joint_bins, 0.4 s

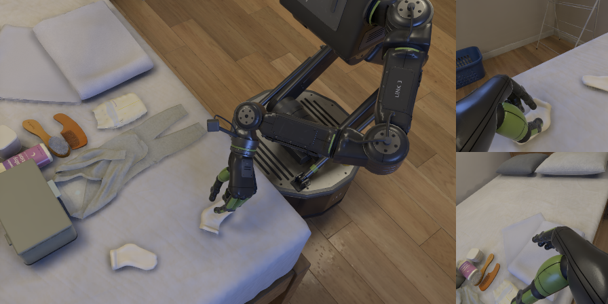R joints 84 68 -63 136 50 -102 148, 468 -286 297, 68 32 -66, 30 -94 -15, 96, tips 15 -12 123, 21 106 124, 4 106 125, -13 107 122, -28 104 102. L joints 68 39 -85 100 -155 94 -32, 574 231 56, 51 -13 -85, -26 -97 -1, 8, tips 16 -30 123, 16 -62 124, 6 -44 73, -10 -40 65, -21 -39 59. Torso joints 209. Camera 912 620 1015, -38 -42 -82, -80 59 7

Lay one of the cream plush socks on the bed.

128 128 128 128 128 128 128 255 128 128 128 128 128 128 128 128 128 128 128 128 128 128 128 127 126 127 125 127 126 129 37 128 128 128 128 128 128 128 128 128 128 128 128 128 128 129 128
